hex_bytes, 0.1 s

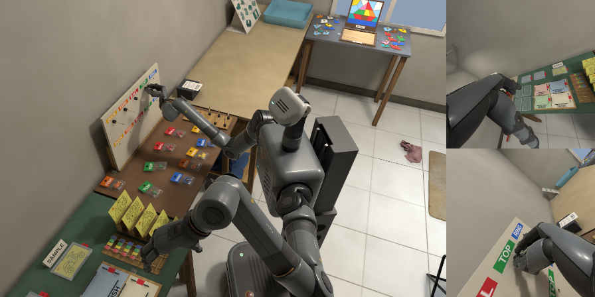R -371 1016 1422, -91 0 41, 41 0 91, 6, tips 17 36 124, 25 60 125, 6 57 124, -13 53 121. L -108 743 379, 0 100 0, 99 0 15, 96, tips 17 13 122, 29 -106 123, 6 -107 125, -18 -107 121. Base. Camera 2098, 1 71 70, 100 -1 0

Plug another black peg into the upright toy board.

7FA7F181F800800800FFF80282B7E78007E67E98007EE7F1800800800800800800800800800000800800800800800800800800800800800800800800800
